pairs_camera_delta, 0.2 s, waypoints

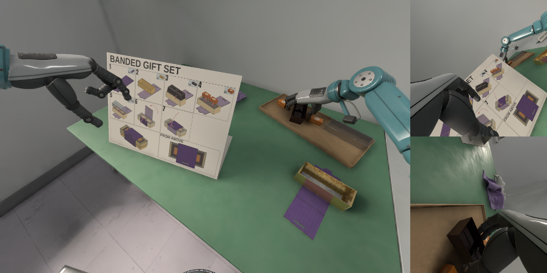R 370 -104 610, 23 28 93, -88 -36 32, 62, tips 15 8 125, 21 85 126, 4 85 125. L -192 -62 322, 32 51 80, -67 72 -19, 44, tips 15 -4 126, 15 -82 125, 6 -44 74. Base. Camera 414, 0 -67 -74

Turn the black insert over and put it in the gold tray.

R: position x=+0 y=+1 z=+1 grip=+1 thumb thumb_x=+0 thumb_y=-1 thumb_z=+0 index index_x=+0 index_y=+0 index_z=+0 middle middle_x=+0 middle_y=+0 middle_z=+0 | L: position x=+0 y=+0 z=+0 grip=-7 thumb thumb_x=+0 thumb_y=-4 thumb_z=-1 index index_x=+0 index_y=+12 index_z=+0 middle middle_x=+0 middle_y=+0 middle_z=+0
